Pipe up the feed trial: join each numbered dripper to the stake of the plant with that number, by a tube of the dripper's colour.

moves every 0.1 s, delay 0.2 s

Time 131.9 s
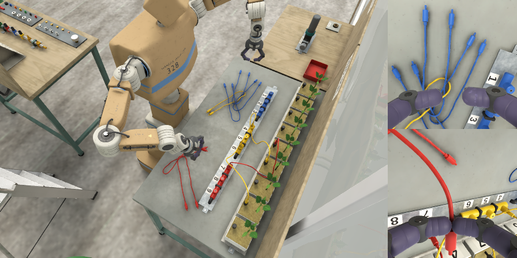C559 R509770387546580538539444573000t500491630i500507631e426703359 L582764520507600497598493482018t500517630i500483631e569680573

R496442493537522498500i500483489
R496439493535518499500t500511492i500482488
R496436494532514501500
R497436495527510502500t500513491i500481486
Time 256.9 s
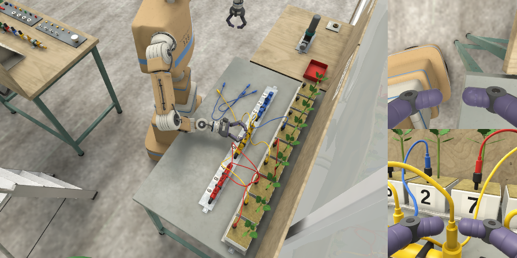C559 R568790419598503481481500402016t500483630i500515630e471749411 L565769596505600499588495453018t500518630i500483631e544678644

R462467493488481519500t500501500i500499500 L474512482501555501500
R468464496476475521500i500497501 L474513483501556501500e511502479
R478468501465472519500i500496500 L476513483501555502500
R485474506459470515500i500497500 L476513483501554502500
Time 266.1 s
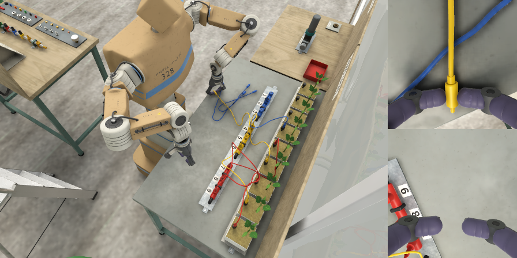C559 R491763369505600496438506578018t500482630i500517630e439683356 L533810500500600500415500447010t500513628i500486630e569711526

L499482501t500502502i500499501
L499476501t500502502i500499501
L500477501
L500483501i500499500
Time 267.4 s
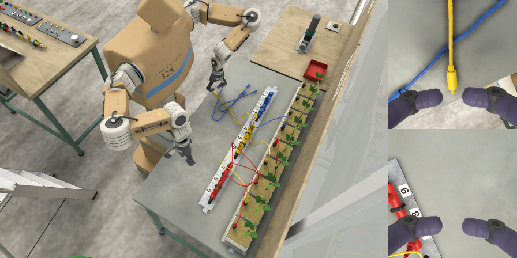C559 R491763369505600496438506578018t500482630i500517630e439683356 L533801499500600500415500447018t500517630i500483630e570703526

L501514498
L500509500
L499506501
L499503501
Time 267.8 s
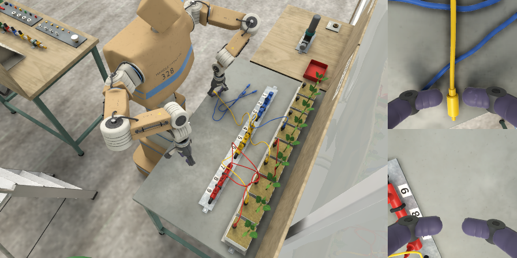C559 R491763369505600496438506578018t500482630i500517630e439683356 L535809497500600500416500445018t500517630i500483630e569710526

L499501501
Li500500501
L499500501500500500500t500500501
hold
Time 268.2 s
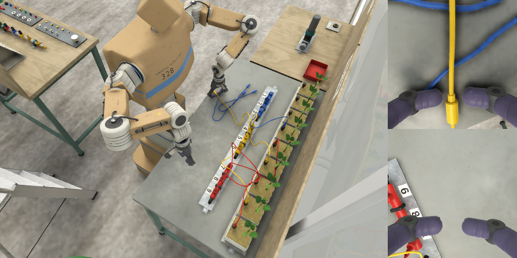C559 R491763369505600496438506578018t500482630i500517630e439683356 L535811496500600500416500445018t500517629i500483630e569711525

hold
L499500502t500496501i500504501
L499499503
Lt500496500i500505500
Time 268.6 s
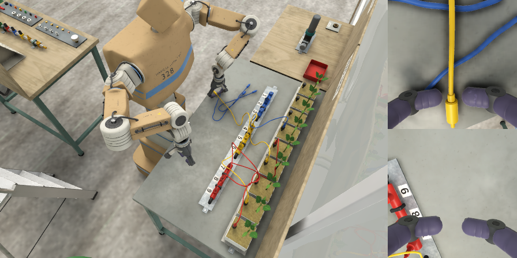C559 R491763369505600496438506578018t500482630i500517630e439683356 L535811496500600500416500445018t500517630i500483630e569711525

Lt500496500i500505500
Li500505500
Lt500497500i500505500
Lt500497500i500505500
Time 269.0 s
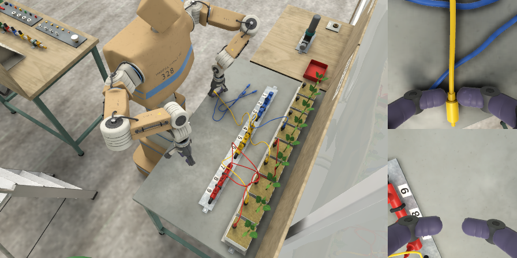C559 R491763369505600496438506578018t500482630i500517630e439683356 L535811497500600500416500445007t500512630i500488630e569711525

Lt500496497i500508496
Lt500485489i500523483
Lt500477479i500534467
Lt500475478i500535464
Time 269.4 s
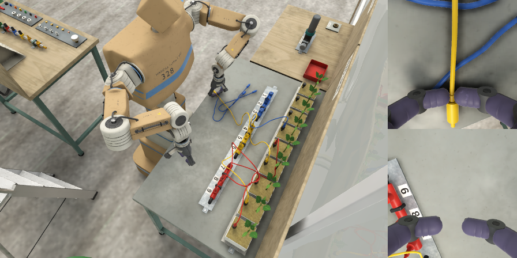C559 R491763369505600496438506578018t500482630i500517630e439683356 L535811497500600500416500445002t500509630i500491630e569711525

Li500535466
Lt500478482i500533469
Lt500480484i500532472
L499499501t500481485i500530474
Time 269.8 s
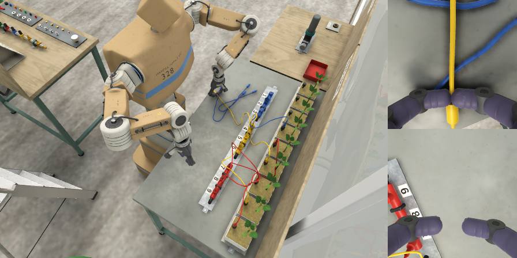C559 R491763369505600496438506578018t500482630i500517630e439683356 L535811497500600500416500445000t500507628i500492629e569711525

L499496501t500483487i500528478
L500490501499498500500t500485489i500525481e500490500
L502483500498494499500t500487491i500523484
L508472497495482498500t500488492i500521486
L514463494492469498500
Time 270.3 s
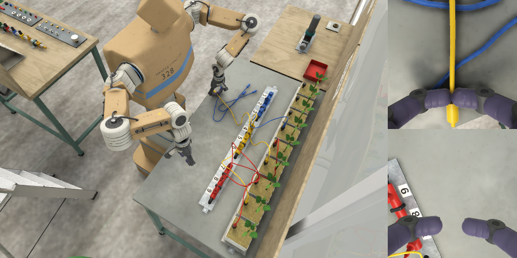C559 R491763369505600496438506578018t500482630i500517630e439683356 L535808497500600499417500444000t500507629i500492630e569710525

L519462492489458499500
L522465491486451501500t500484488i500524481
L523470490484450503500i500525480e502482535
L524472490483449505500t500483487i500526479
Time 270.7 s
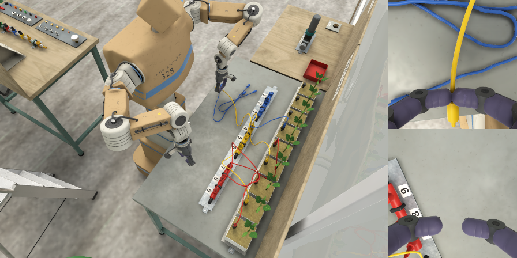C559 R491763369505600496438506578018t500482630i500517630e439683356 L541794493505599488451492413000t500508630i500492630e571700532

L524474490482449507500
L524476489480449509500i500527478
L523478489480451512500t500482486i500528477
L524479489479452514500e496503532
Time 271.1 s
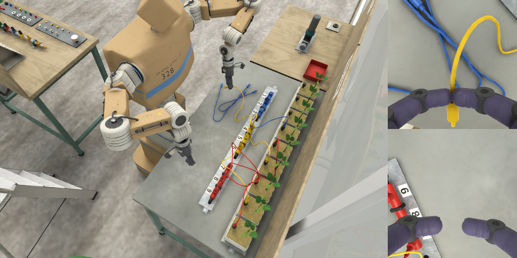C559 R491763369505600496438506578018t500482630i500517630e439683356 L550784489512595472513470405000t500508629i500492630e571694547

L524480489478453516500t500481485i500529476e495505530
L524481489477454517500e494506529
L524482489476454520500i500530474e494509526
L524483489476456521500t500480484i500530473e494509522
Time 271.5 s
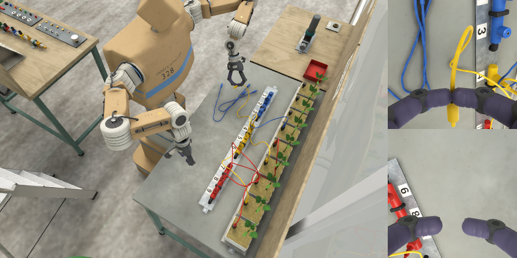C559 R491763370505600496438506578018t500482630i500517630e439683356 L562775483521586453579457456000t500507630i500492631e570695560

L524485489475457523500e496513519
L524486488474457524500t500479483i500531472e494513515
L523488488473459524500t500479482i500532471e497513511
L524488488472460525500e498513509
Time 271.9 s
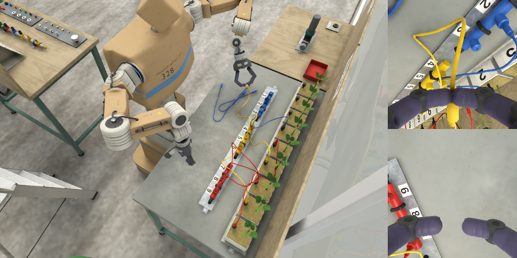C559 R491763370505600496438506578018t500482630i500517630e439683356 L573769478529575441595482525000t500507630i500492631e567698570

L524489488471462527500t500478481i500533469e496516507
L524491488470464527500e499514505
L525492487469464528500i500534468e500516500
L525494487468465529500t500477480i500534467e501517497
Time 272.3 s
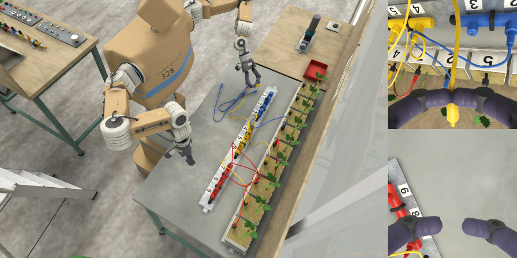C559 R491763370505600496438506578018t500482630i500517630e439683356 L583764473539563433564533569000t500507630i500492631e566703574

L524495487467467529500
L524496487466469528500t500476479i500535465
L525498487464470529500
L525499486463471529500t500476478i500536464
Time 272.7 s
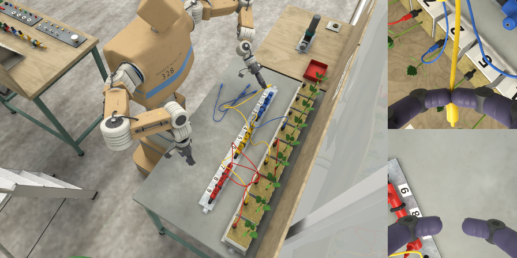C559 R491763370505600496438506578018t500482630i500517630e439683356 L595762467551550429507579561000t500507630i500492631e566710573

L526500486461473529500t500475477i500536462e501526483
L525501486460475528500e500527481
L526502485458477528500t500475476i500537461e498531478
L527503484456479528500e496534475
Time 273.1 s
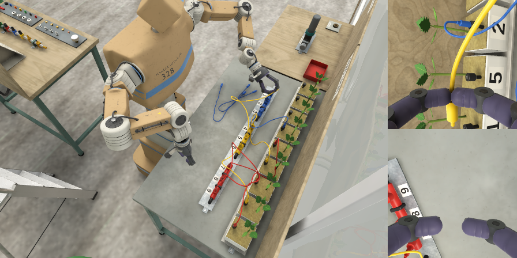C559 R491763370505600496438506578018t500482630i500517630e439683356 L606762461562535430456589506000t500507630i500492631e566720569

L528504483456483526500e493535472
L529505482455485524500e490536468
L529507481457489521500i500537460e487536463
L528509480460492517500e485534458
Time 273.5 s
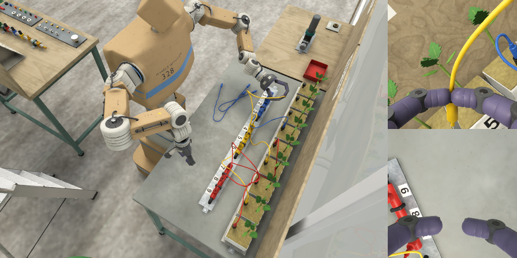C559 R491763370505600496438507578018t500482630i500517630e439683356 L619764455571519432434550444000t500507630i500492631e565733559

L521509484472496510500
L513507488484498504500
L506503493493499501500
hold
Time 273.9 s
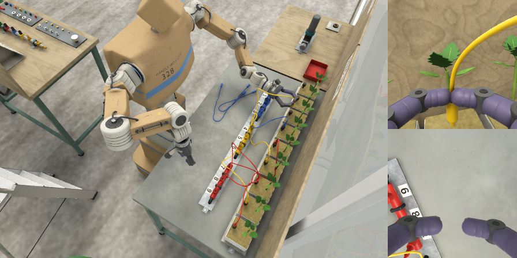C559 R491763369505600496438506578018t500482630i500517630e439683356 L630767448575501434434503425000t500507630i500492631e559745545

hold
hold
hold
L497503501
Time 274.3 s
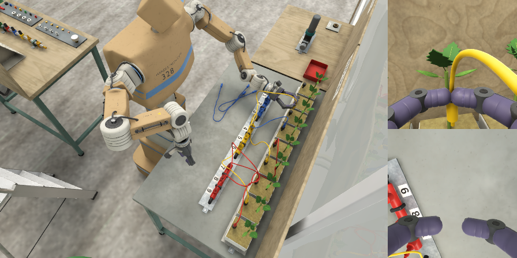C559 R491763369505600496438506578018t500482630i500517630e439683356 L631768447576499435435500424000t500507630i500492631e558748541

L495508502
L496510502
L498509501
L499506500
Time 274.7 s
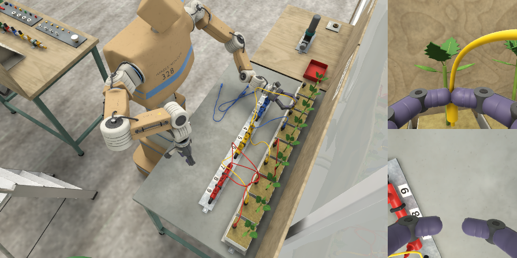C559 R491763369505600496438506578018t500482630i500517630e439683356 L630771447576499435435500424000t500507630i500492631e557749540

L500504500
L501502500
L501502500
L500502500
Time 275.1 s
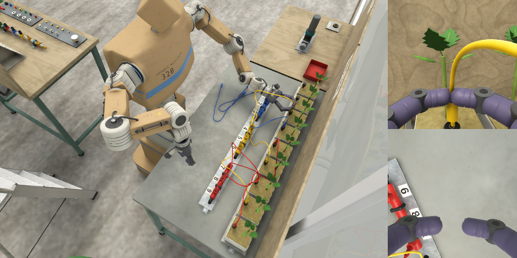C559 R491763369505600496438506578018t500482630i500517630e439683356 L630774447576499435435500424000t500507630i500492631e556750539

L499504501
L498507502
L498511503
L498516503
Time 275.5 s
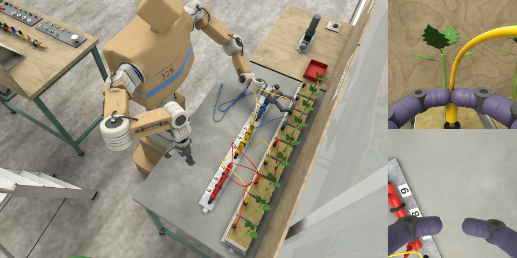C559 R491763370505600496438506578018t500482630i500517630e439683356 L630774446576499435435500424000t500507630i500492631e555751537

L498520502
L498520503
L498515502
L499509502
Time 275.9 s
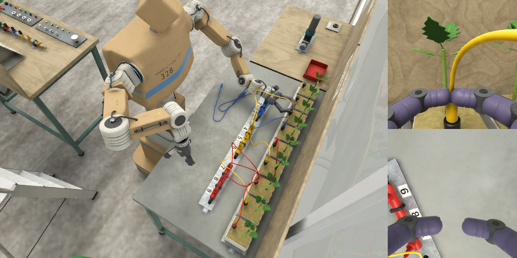C559 R491763369506600496438507578018t500482630i500517630e439683356 L630776447576497435435500424000t500507630i500492631e553752535

L499503501
L499500501
L499497501
L499496501
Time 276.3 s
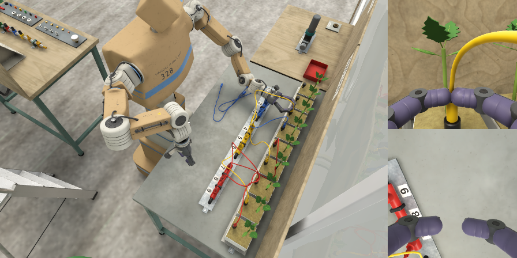C559 R491763369505600496438506578018t500482630i500517630e439683356 L630776447576499435435500424000t500507630i500491631e554752536

hold
hold
hold
hold
L499497501
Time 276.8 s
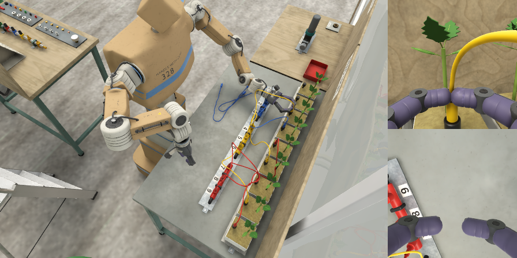C559 R491763369505600496438506578018t500482630i500517630e439683356 L630776447576500435435500424000t500507630i500492631e554752537

Lt500478480i500534467
L499498501t500492492i500517486
L498497502t500507500i500497498
L493496507t500511501i500491500
L488493514502501501500t500511501i500489500
L484484527504504504500t500507500
